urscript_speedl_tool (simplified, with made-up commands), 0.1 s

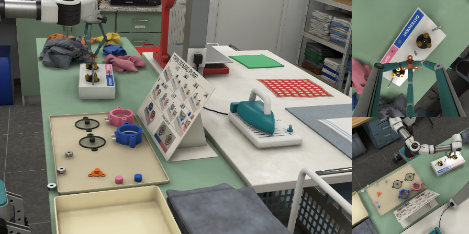R -350 584 2014, -1 100 0, -95 -1 -33, 13, tips 0 -13 199, 11 5 200, -11 6 199. Base. Camera 752, 3 40 92, 100 -7 0

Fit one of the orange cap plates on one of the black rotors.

speedl(in_tool([-0.208, -0.017, 0.042, -0.01, 0.02, 0.34]), a=5)
rq_move(255)
set_thumb([0.000, 0.000, 0.000])
set_index([0.000, 0.000, 0.000])
set_middle([0.000, 0.000, 0.000])
set_base([0.000, 0.000, 0.00])
